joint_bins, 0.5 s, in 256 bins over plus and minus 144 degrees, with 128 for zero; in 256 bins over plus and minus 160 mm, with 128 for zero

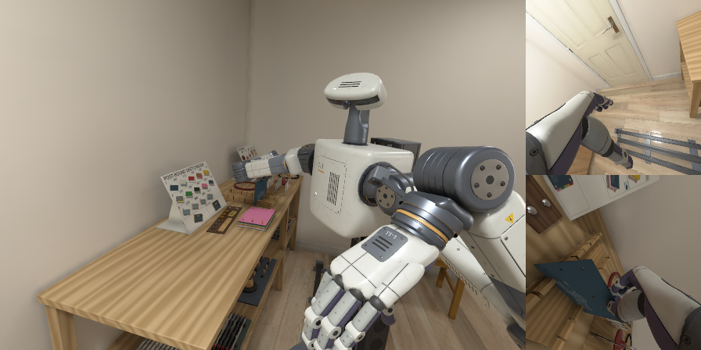R joints 65 42 105 98 153 74 61, 67 -825 154, -36 -44 -82, 77 -64 0, 0, tips 15 40 123, 24 51 125, 6 51 124, -10 40 63, -21 40 57. L joints -3 67 46 123 77 -103 16, 388 463 333, 0 0 -100, -100 0 0, 96, tips 15 12 123, 21 -106 124, 4 -106 125, -13 -107 122, -28 -104 102. Torso joints 690. Base. Camera 592 676 590, -32 -91 -25, -95 32 5

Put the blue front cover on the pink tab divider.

132 129 117 131 123 135 133 0 128 128 128 128 128 128 128 128 128 128 128 125 128 128 126 128 128 128 128 128 128 128 255 128 128 128 128 128 128 128 128 128 128 128 128 128 128 128 129 128 128 128
